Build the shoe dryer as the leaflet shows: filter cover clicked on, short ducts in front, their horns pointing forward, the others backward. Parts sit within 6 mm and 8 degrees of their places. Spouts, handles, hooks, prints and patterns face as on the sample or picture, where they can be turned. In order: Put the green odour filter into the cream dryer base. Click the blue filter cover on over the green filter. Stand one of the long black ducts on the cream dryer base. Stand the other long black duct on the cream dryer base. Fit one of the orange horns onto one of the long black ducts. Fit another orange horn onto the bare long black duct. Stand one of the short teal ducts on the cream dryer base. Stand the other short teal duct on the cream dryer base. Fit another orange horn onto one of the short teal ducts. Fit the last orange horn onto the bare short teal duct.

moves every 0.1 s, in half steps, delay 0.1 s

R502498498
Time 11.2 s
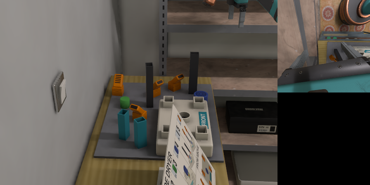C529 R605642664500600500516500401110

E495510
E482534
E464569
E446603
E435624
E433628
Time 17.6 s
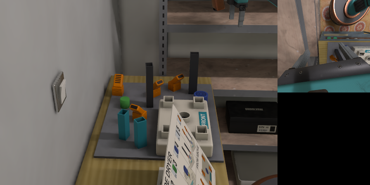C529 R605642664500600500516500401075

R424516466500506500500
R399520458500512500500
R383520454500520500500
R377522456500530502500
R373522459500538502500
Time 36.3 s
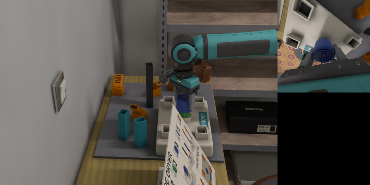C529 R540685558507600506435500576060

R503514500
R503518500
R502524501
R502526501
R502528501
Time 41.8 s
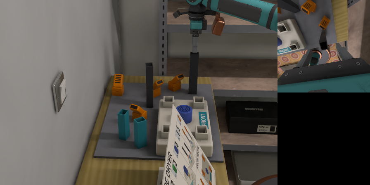C529 R557659636500600500510500599079

hold
hold
hold
R502496498
R502496496
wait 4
R504508498500500500476
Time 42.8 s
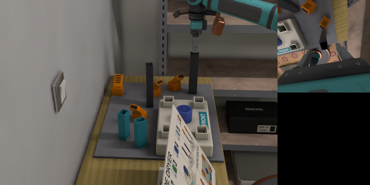C529 R557659635500600500510500599079

R504520498
R504542500
R504558500
R504564500
R504560498
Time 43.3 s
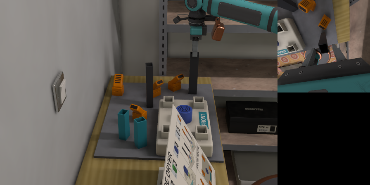C529 R557667636500600500510500599055

R504546498
R502532498
R502516498
hold
hold
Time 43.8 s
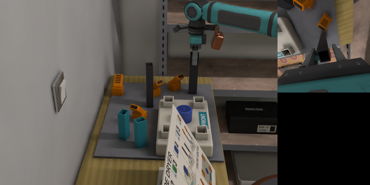C529 R558676635500600500510500599055

hold
R502496500500500500469
hold
hold
R504498498
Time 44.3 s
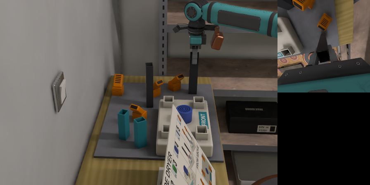C529 R557675636500600500510500599029

hold
R504498498500500500494
hold
hold
R502484498
R502470496
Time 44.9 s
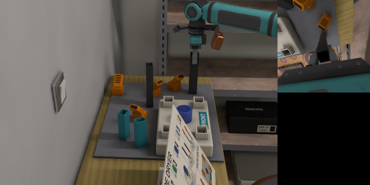C529 R558675635500600500510500599029

R502448484500496500500
R501436468500486500500
R499426444500464500500
R492424428500442500500
R482428420500426500500
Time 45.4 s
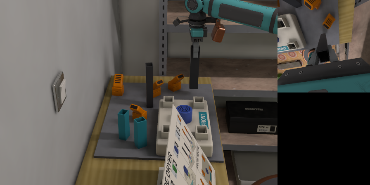C529 R557663628500600500494500600029

R471434422500418500500
R457444425500416500500
R445450428499414502500
R438458430499416502500
R436464429499416502500
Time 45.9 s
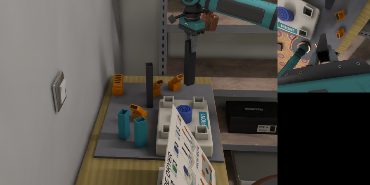C529 R549652614500600500442500581029

R436472427500416500500
R436476422500414500500
R439480418500416500500
R440482414498422501500
R446488416498438501500
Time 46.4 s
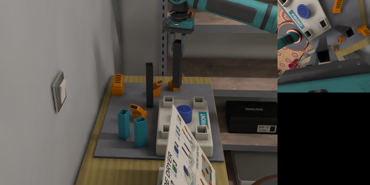C529 R535647598501600501405500532029

R454492424498458501500
R470506446500478500500
R486514467
R497520486
R502522496
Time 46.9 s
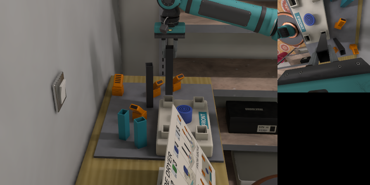C529 R527648586501600501400501508029

R502516498
hold
hold
hold
R504500498
R502506498498500502500
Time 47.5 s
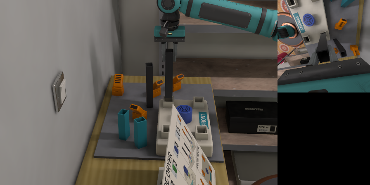C529 R527651586501600501400500508029

R502510498
R502512498
R504512498
R504514498
R502518500
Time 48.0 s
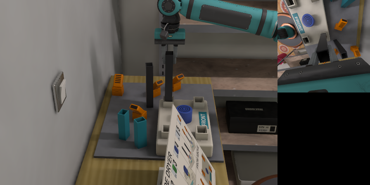C529 R527653585500600500400500508029

R502522500
R502526500
R502532498
R500538498
R500544498
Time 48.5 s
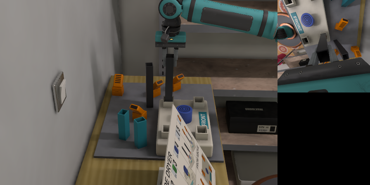C529 R527657585499600500400499508029

R500548500
R500546500
R500536500
hold
R500522498
